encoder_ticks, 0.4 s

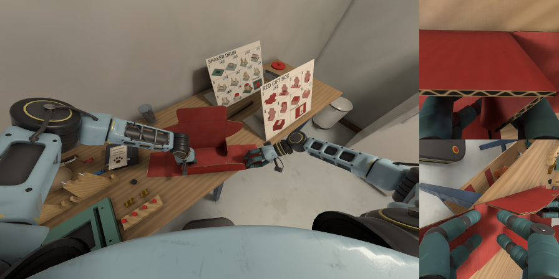R joints 30 67 -64 94 122 -52 -96, 386 -217 42, -1 74 -67, -1 67 74, 20, tips 19 -18 131, 19 18 131, -19 18 131, -19 -18 131. L joints 88 20 -128 100 65 -53 4, 431 77 19, 20 1 -98, -2 100 1, 0, tips 18 5 128, 19 -9 128, -19 -4 128, -19 10 130. Torso joints 812. Base. Head -5 56. Camera 121 -7 651, 56 -5 -83, -9 -100 0
2390,2815,1317,3118,3438,1457,953,20,19,-18,131,19,18,131,-19,18,131,-19,-18,131,3048,2279,595,3184,2793,1447,2089,0,18,5,128,19,-9,128,-19,-4,128,-19,10,130,812,0,0,2048,1991,2686

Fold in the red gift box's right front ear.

2431,2755,1294,3110,3389,1467,1022,21,19,-19,131,19,18,131,-19,18,131,-19,-18,131,3031,2268,588,3171,2767,1456,2108,0,19,-3,126,19,3,123,-19,4,124,-19,-5,123,812,0,0,2048,1991,2686
